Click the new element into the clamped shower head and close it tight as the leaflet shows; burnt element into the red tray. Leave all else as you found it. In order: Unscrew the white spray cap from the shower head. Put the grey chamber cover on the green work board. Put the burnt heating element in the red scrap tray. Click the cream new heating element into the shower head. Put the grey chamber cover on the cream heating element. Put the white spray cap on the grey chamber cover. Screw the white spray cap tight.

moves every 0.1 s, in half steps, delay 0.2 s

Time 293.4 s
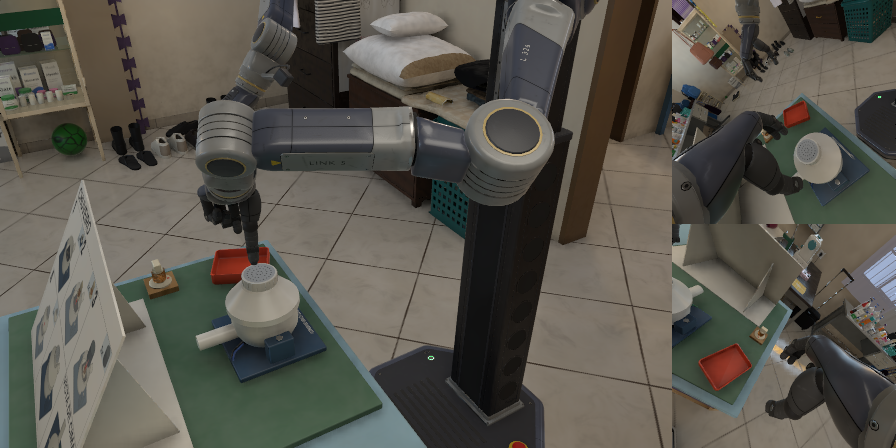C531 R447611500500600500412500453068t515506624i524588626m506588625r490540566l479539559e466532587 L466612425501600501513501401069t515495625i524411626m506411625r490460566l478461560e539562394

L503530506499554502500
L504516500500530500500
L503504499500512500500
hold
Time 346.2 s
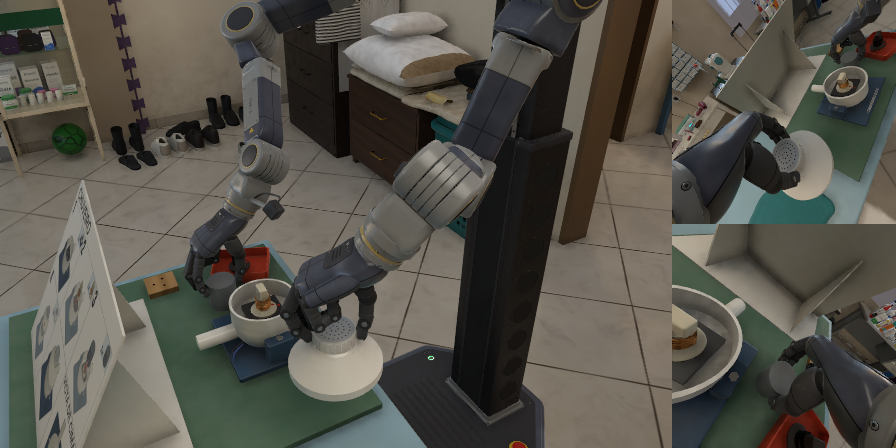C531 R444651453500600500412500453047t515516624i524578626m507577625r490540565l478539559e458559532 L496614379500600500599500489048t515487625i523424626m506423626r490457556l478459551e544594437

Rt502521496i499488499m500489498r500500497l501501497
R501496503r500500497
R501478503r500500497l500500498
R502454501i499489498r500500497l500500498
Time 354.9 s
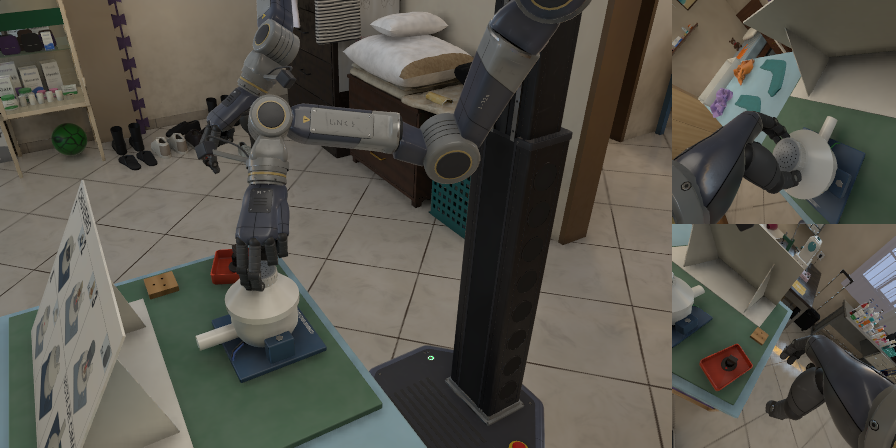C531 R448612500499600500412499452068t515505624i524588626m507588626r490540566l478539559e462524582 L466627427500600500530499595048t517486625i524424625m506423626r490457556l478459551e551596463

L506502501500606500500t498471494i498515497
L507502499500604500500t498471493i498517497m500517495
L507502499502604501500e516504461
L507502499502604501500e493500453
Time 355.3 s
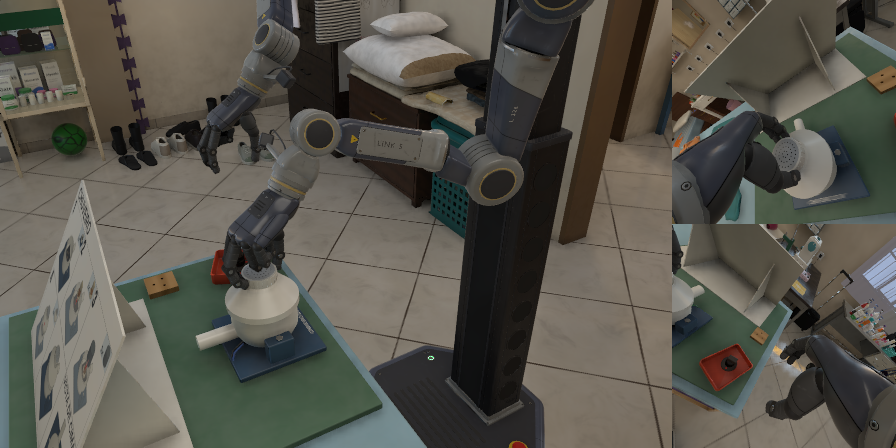C531 R448612500499600500412499453068t515505624i524588626m507588626r490540566l478539559e462524582 L466627428501600500590499543048t515485624i524423625m506422626r490457556l478459551e562600455

L508502498502606501500t501471494i498516497
L506502497500608500500e444488464
L506502497500608500500t502473494
L505502496503608499500t502474494i498515497m500516495
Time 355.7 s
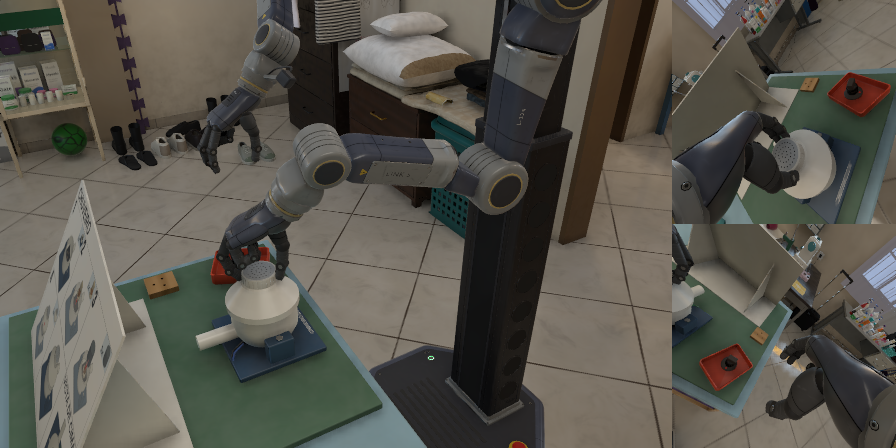C531 R448612500499600500412499453068t515505624i524588626m507588626r490540566l478539559e462524582 L467627428500600499594500465048t514485624i524423625m506422626r490457556l478459551e557599446

L505502496503610499500t502476495i498514497
L505502496500610500500m500515496
L505500496500610500500t502472494i498514497m500516496
L505500496501608498500t502470494i498515497
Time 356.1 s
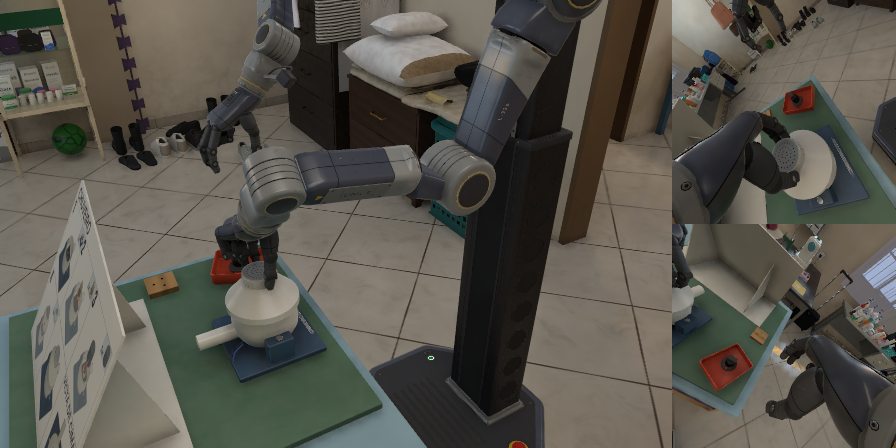C531 R448612500499600500412499453068t515505624i524589626m507588626r490540566l478539559e462524582 L467628428499600499537500407048t514486624i524424625m507423625r490457556l478459551e540591435

L502500496501592498500
L502500496501572498500
L504500497500544500500t502471494
L504500497500518500500
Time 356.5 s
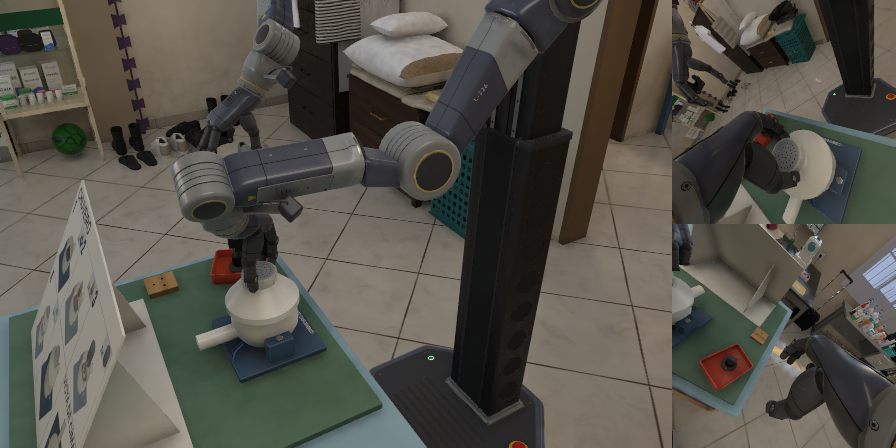C531 R448612500499600500412499452068t515505624i524589626m507588626r490540566l478539559e462524582 L467628428500600500469500405048t515486624i524424625m507423625r490457556l478459551e526579428

hold
hold
L504500497500496500500t501482498i499509499m500510498
L504500497500494500500t500497500i500501500m500502500
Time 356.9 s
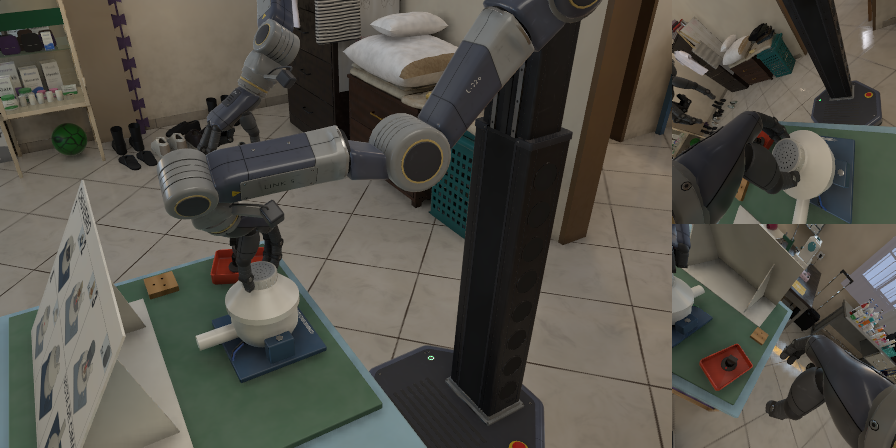C531 R448612500499600500412499452068t515505624i524588626m507588626r490540566l478539559e462524582 L467628428500600500461500408048t515486624i524424625m507423625r490457556l478459551e524578427

L503500499500488500500t500501500i500499500m500499500
L501498498500480500500t501502500i500497500m500498500
L501498498500456500500t501503500i500497500m500497500
L503498499500432500500t501505500i499494500m500494500r500501501l500501501
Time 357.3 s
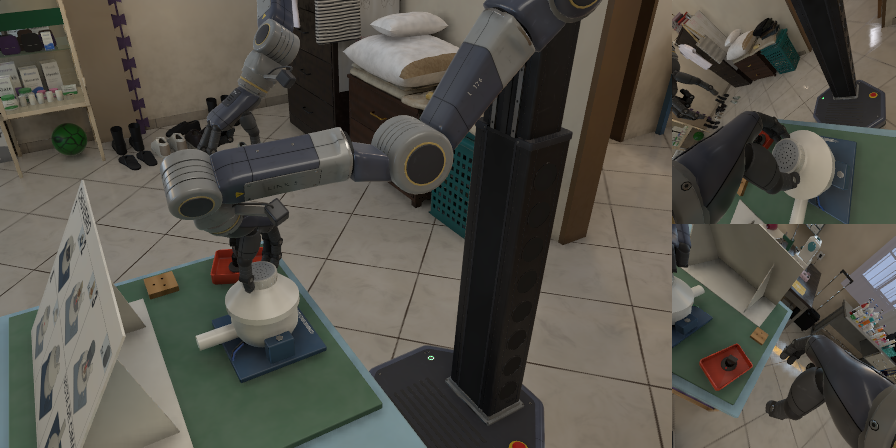C531 R448612500499600500412499453068t515505624i524588626m507588626r490540566l478539559e462524582 L467628428500600500470500405052t514488624i524422625m507420626r490457556l478459551e526580428

L504498500502412501500t500504500i499494500r500503503l501502503
L504500500499398502500t500501500r500502506l500502505
L504500500500392500500
L502498501500392500500r500500503l500500502
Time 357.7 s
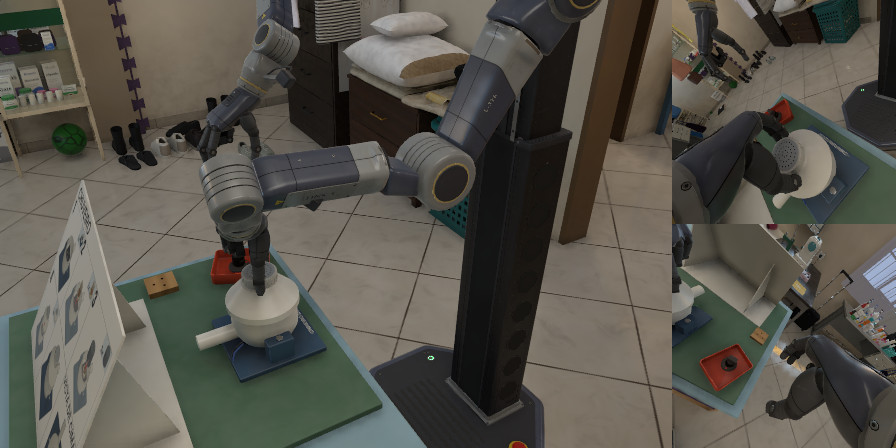C531 R448612500499600500412499452068t515505624i524588626m507588626r490540566l478539559e462524582 L467628428500600500533500406062t515492625i523415625m507415626r490460559l479461554e539591434

L502498501500394500500r500500502l501500502
L503500499499394502500r500500502
L503500499499394502500r500500502
L502498501500396500500r500500502l500500502e550512538
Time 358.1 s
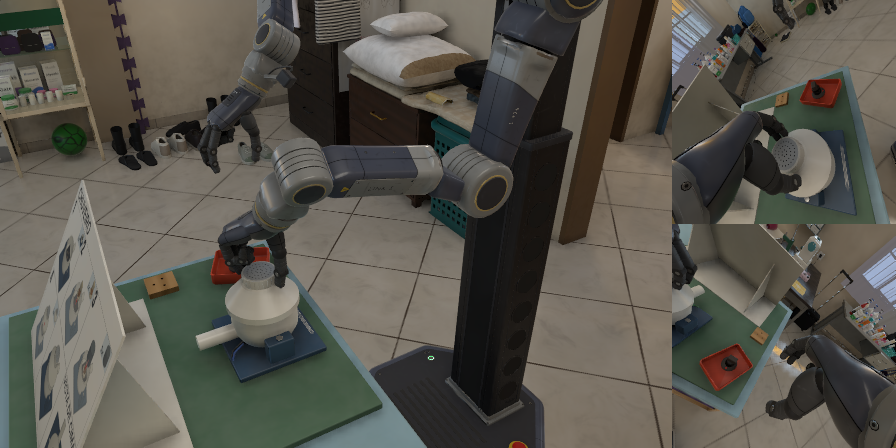C531 R448612500499600500412499453068t515505624i524588626m507588626r490540566l478539559e462524582 L467628428500600500592499461062t515492624i523415625m507415626r490460563l479461557e556599445

L501498503500398500500r500500502e529504540
L499500502500398500500r500500502l500500502e508500540
L500500500498396499500e485494546
L501502503498392499500
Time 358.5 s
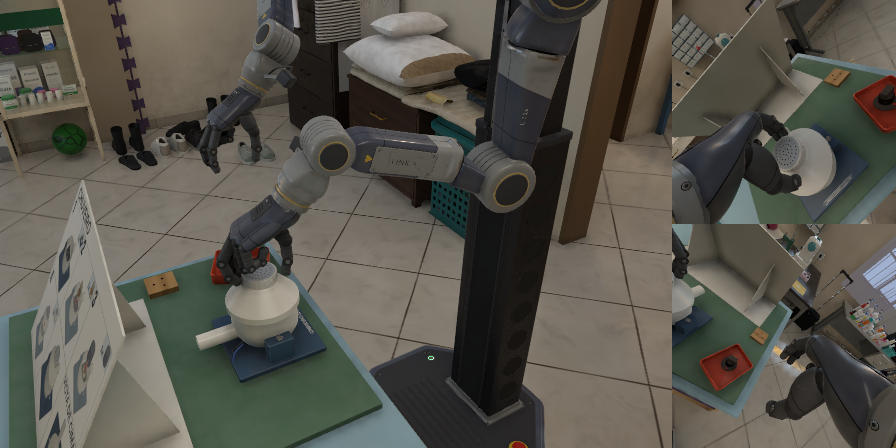C531 R448612500499600500412499452068t515505624i524588626m507588626r490540566l478539559e462524582 L467627427500600501593500538062t515492624i523415625m507415626r490460565l479461559e564600453

L502502505498392499500
L501500503498392499500
L501498503499390497500e408458553
L502498501501390498500
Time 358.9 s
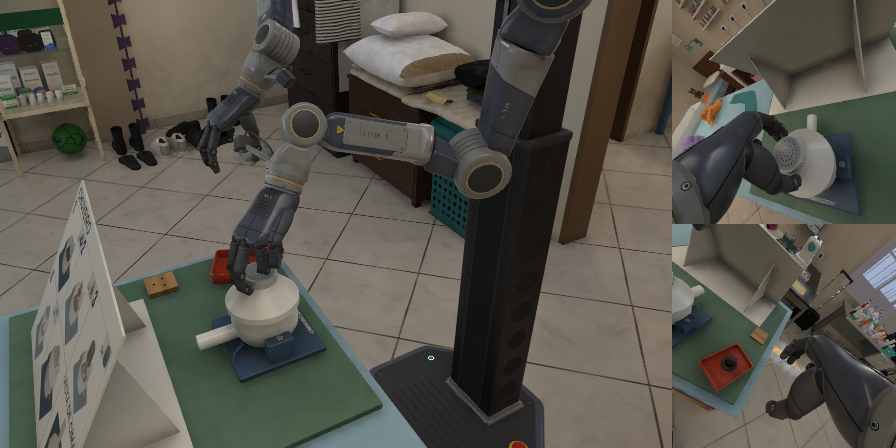C531 R448612500499600500412499453068t515505624i524588626m507588626r490540566l478539559e462524582 L467628427499600500535500594062t515492624i523415625m507415626r490460566l479461560e553597462

L503498504501392498500
L504498502499394497500
L502496501499408497500i500501500
L502496501501428498500
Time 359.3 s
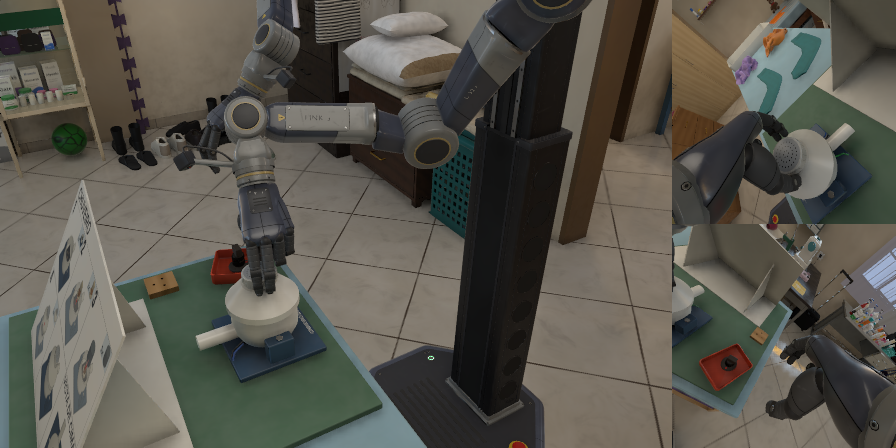C531 R448612500499600500412499453068t515505624i524588626m507588626r490540566l478539559e462524582 L467628428500600500455500589062t515492625i523415625m507415626r490460566l479461560e532584469

L504498500500456500500
L504498500
hold
hold
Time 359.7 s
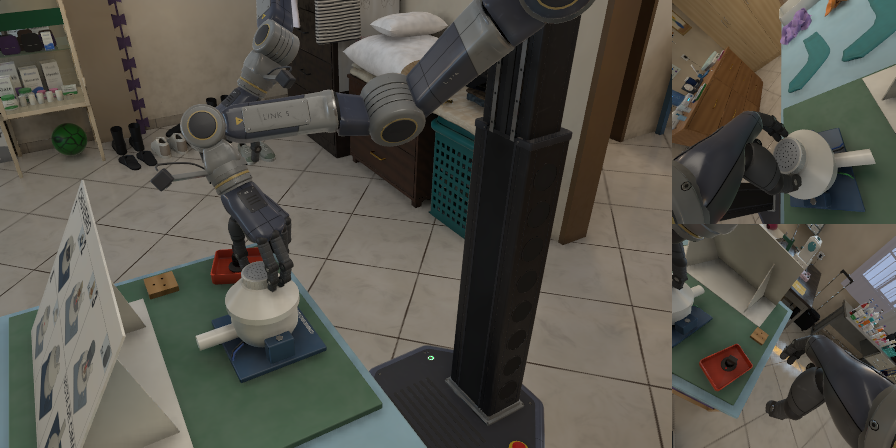C531 R448612500499600500412499452068t515505624i524588626m507588626r490540566l478539559e462524582 L467628428500600500426500567061t515492625i523415625m507415626r490460566l479461560e522577467

hold
hold
Lt500494500i500507500m499507500
L503498499502502501500t500499500i500501500m499501500
L503498499502504501500t501488499i500506500m500506499r500500499l500500499
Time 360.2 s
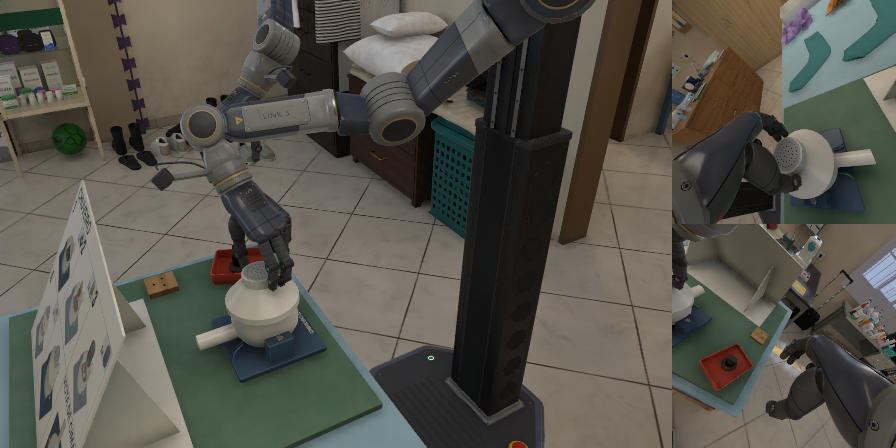C531 R448612500499600500412499453068t515505624i524588626m507588626r490540566l478539559e462524582 L467628428500600500427500568061t515492625i523416625m507415626r490460566l479461560e522577467

L503500499500508500500t502473495i499513498m500513496r500500497l500500497
L503500499500516500500t504459488i499521496m500520494l501500497
L504498497500526500500t504458487i498521496m499519495r500500497
L504498497500546500500t504457485i498524495m499521494r500500497l501499498
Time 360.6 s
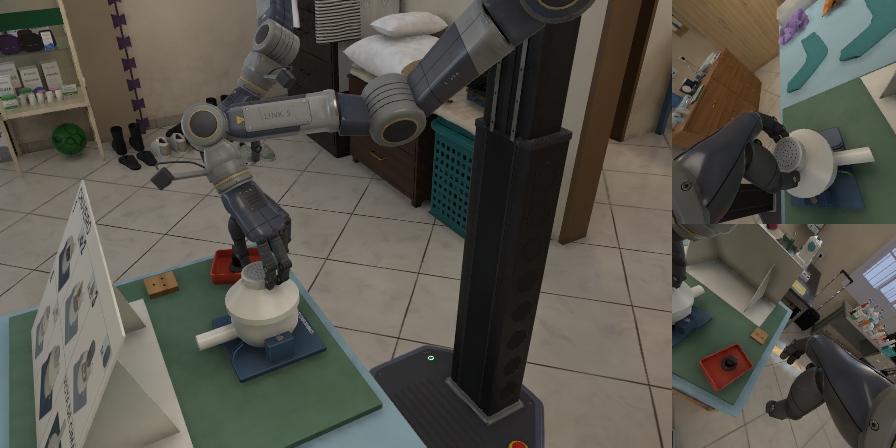C531 R448612500499600500412499453068t515505624i524588626m507588626r490540566l478539559e462524582 L467628428500600500430500571049t515485624i523421625m506421625r490460564l478461558e524578468

L504500497500568500500l501499498e561546509
L504500497500588500500t503459487i499522496m500519495r500500497l500500498
L504500497499602502500t502464489i499520496m501517495r500500497l500500498
L504500497499606502500t501468491i499517497m501514496l500500498
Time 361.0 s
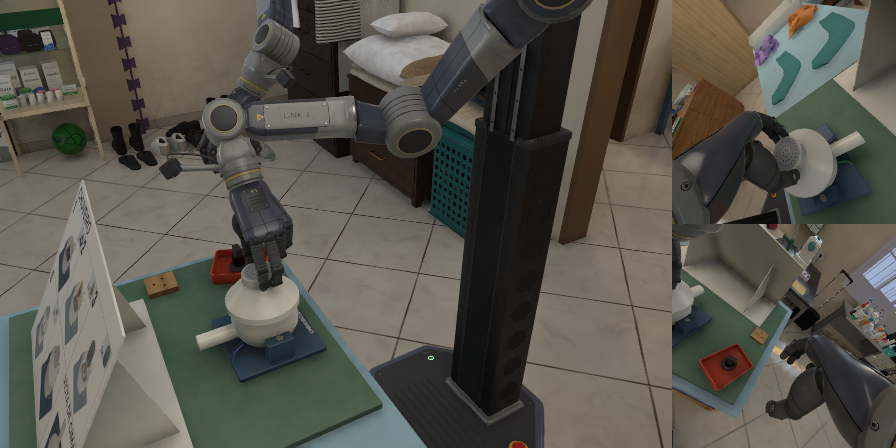C531 R448612500499600500412499453068t515505624i524588626m507588626r490540566l478539559e462524582 L467628428500600501465500594047t516484624i523421625m505422625r490460561l479460555e537588469

L503500499500606500500t501474494i499514498m500512497r500499497l500499498
L503500499500608500500t501478495i499512498m500510498l500499498
L503500499500608500500t501480496i499511498m500509498
L502500501500604500500t500481497r499499499l500499499
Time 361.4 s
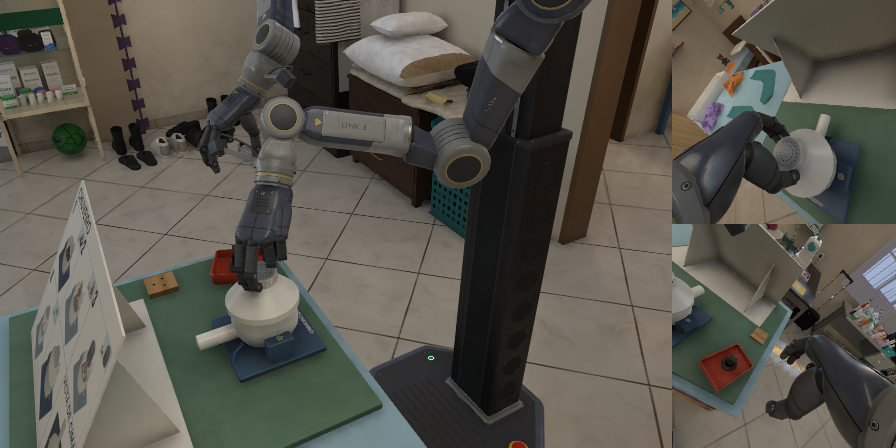C531 R448612500499600500412499452068t515505624i524589626m507588626r490540566l478539559e462524582 L467628428501600500544500590048t515485624i524421625m506422625r490459558l479460552e556598460

L502500501502602501500t501477495i498513498m500511497e527508467
L504500502502602501500t502471493i498516497m499514496r499498499e507502461
L504500502502602501500t503465491i498519497m499517496e486498459
L504500502503604499500t503463489i498520496m500518495e462494460
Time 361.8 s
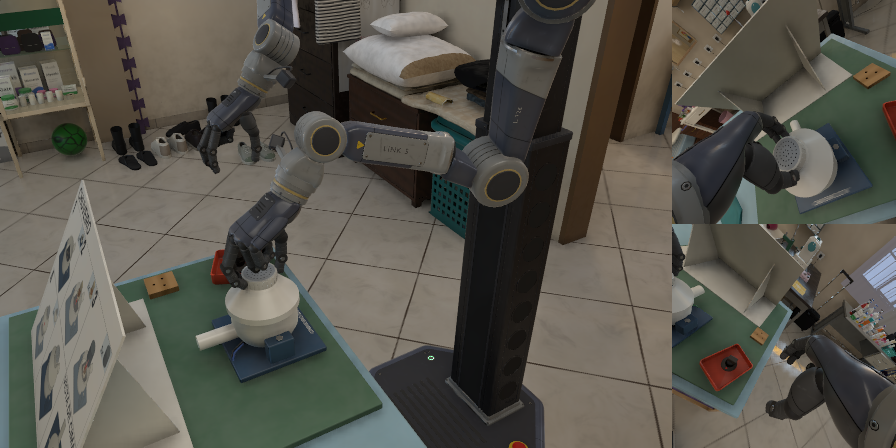C531 R448612500499600500412499452068t515505624i524588626m507588626r490540566l478539559e462524582 L467628427501600499595500531048t515485624i524421625m507421625r490458556l478458551e563600452

L504500500503606499500
L504500500503608499500t504465490m500517495
L504500502501608498500t504467491i499519497m500517496
L504500502500606500500t504469492i499518497m500516496
